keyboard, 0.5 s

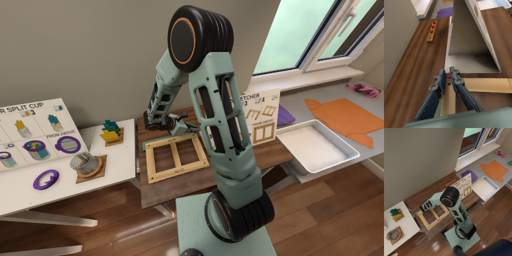R 19 564 458, 63 67 38, 52 0 -85, 14. Base. Camera 643, 0 77 64, 100 0 0

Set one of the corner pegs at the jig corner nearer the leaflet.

> a5 f2 s4 x14
